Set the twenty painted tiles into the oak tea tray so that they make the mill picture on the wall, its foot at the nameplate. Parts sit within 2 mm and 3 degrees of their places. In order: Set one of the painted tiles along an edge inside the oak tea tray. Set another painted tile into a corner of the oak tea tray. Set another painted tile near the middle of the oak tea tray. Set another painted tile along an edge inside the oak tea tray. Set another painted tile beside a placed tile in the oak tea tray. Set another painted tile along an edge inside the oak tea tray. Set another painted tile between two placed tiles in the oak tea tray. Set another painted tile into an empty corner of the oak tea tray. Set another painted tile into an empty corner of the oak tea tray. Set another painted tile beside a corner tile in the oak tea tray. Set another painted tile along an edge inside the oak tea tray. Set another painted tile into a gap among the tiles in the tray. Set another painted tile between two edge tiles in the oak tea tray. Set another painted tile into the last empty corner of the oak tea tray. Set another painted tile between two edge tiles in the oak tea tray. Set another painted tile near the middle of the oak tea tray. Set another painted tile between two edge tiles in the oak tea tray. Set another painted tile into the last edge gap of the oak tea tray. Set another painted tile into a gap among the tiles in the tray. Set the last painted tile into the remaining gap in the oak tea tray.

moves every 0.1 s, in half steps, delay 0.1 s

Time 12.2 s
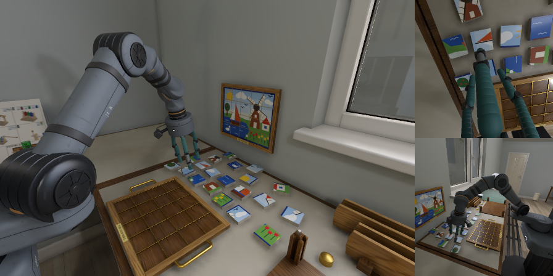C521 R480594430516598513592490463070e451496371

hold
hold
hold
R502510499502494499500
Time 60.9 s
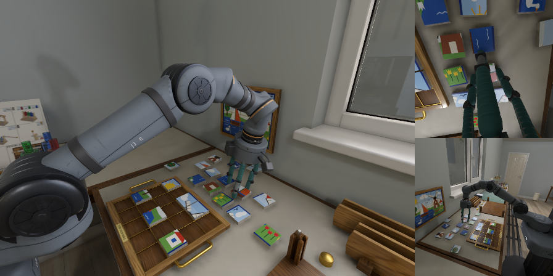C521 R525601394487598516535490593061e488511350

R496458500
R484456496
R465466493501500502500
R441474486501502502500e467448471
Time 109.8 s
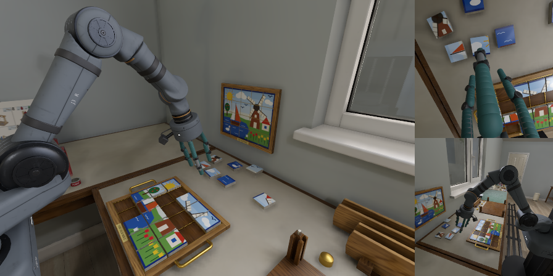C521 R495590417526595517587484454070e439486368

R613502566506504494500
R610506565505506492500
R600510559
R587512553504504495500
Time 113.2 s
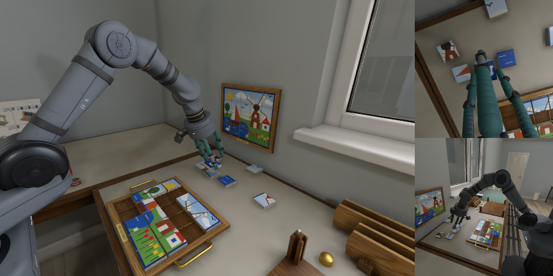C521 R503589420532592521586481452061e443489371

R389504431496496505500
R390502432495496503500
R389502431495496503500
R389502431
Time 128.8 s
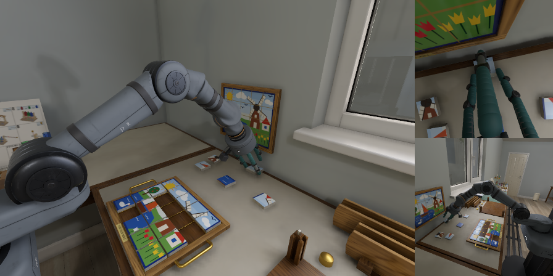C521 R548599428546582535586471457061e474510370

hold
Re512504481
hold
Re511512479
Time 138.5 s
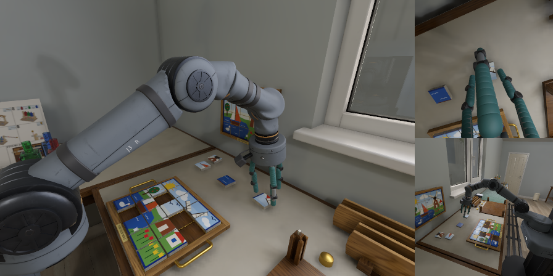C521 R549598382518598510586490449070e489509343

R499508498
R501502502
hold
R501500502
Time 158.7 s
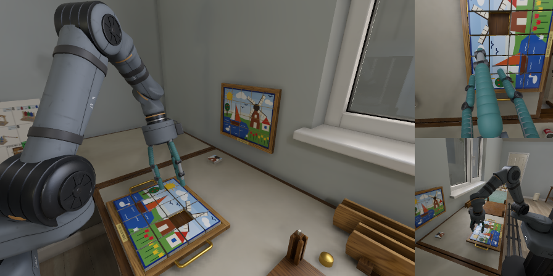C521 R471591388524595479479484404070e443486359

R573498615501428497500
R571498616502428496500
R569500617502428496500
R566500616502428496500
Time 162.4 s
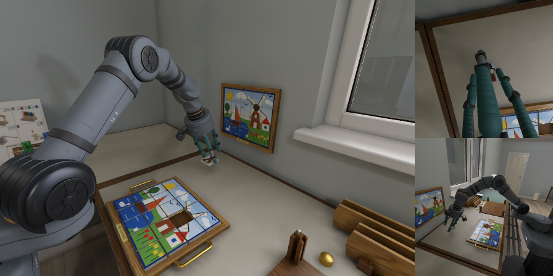C521 R503589431530592527591480464061e458496363

R462502376500504500500
R463502378500504500500
R463502375499504498500
R463504375499504498500
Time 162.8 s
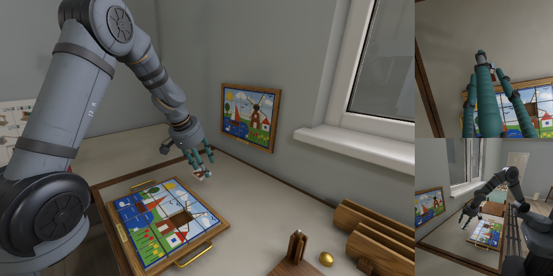C521 R496589408532590528590479462061e453484343

R463504378499504498500
R464506380499504498500
R466510388499504498500
R473512402
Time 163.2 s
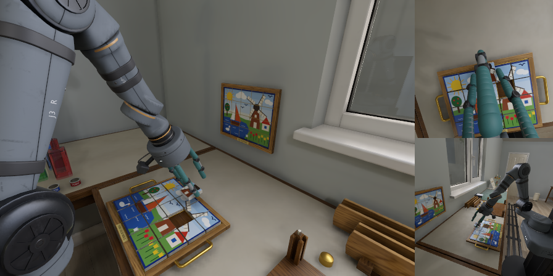C521 R488589382535589529589478460061e447479321

R480512426500502500500
R488512452
R495510475
R500508493
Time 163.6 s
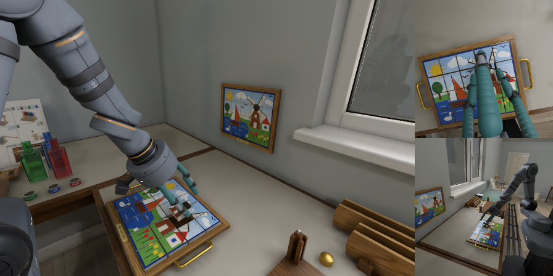C521 R482590363537588529588477458061e442478308

hold
R500502500
hold
hold
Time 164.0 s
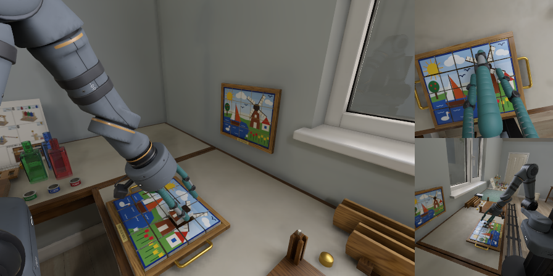C521 R482592362537589529588477458061e442478308

R503508501501500497500
R501516502503502494500
R498518501
R497514499
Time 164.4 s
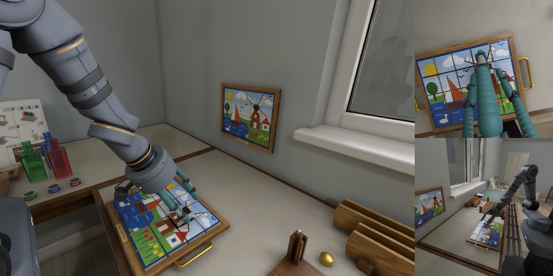C521 R482594362539588529587476457061e441480309

hold
R498502497500498500510
R498500497500500500509
hold
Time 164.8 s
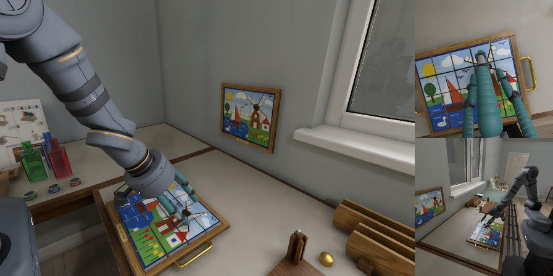C521 R481595362539587530587475457061e440482309

hold
hold
hold
hold
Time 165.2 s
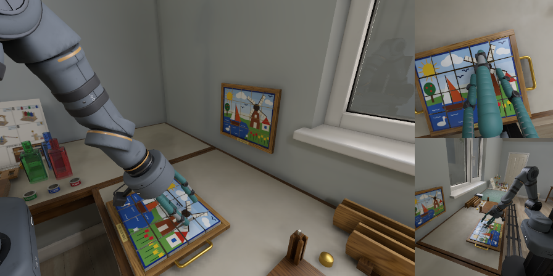C521 R481595362539587529587475457061e440482309

R500500500
hold
hold
R500480500
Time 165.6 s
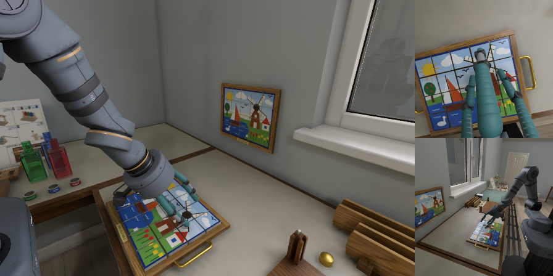C521 R481595362539587529587475457070e440482309

R500460500500500500540
R497450502499498503540
R493446504496500505540
R486442508492500507540
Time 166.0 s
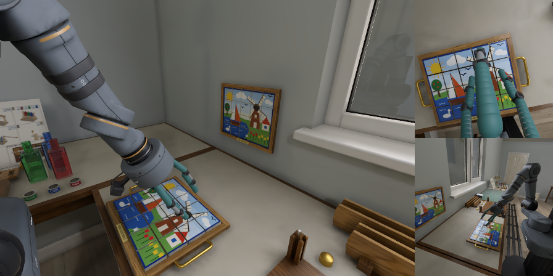C521 R481587361538588530587476457078e441477305

R477442512490500511540
R464442514487500517537
R456444517484500521500
R456452519483498522500
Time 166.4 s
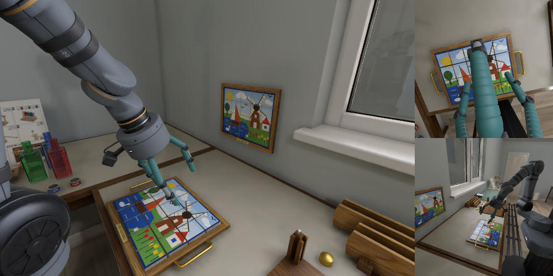C521 R475574363530593522589481459113e439473300

R456458519483498522500
R464470514485500518500
R476480510491500512500
R487490505495500508500
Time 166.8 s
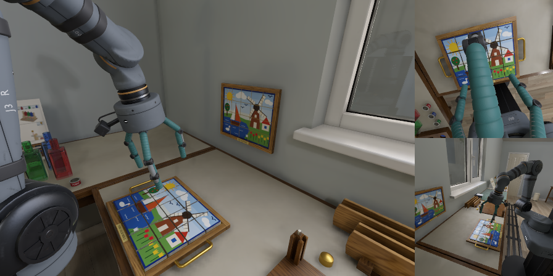C521 R467566367516598512591490461128e439473304

hold
hold
hold
hold
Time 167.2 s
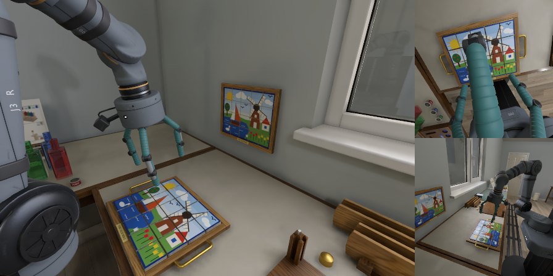C521 R466565367514598511592491461128e440473306

hold
hold
hold
hold
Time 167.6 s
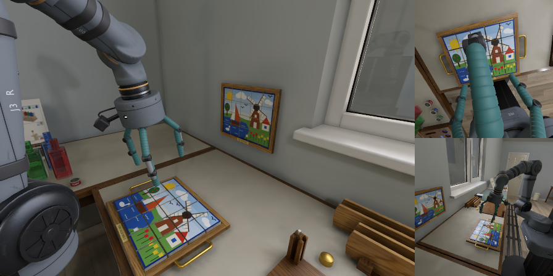C521 R466565367514598511592491461128e440473306

hold
hold
hold
hold
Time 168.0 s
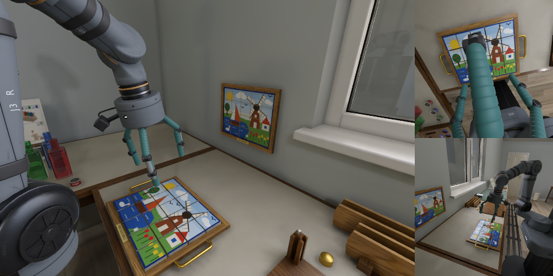C521 R466565367514598511592491461128e440473306

done
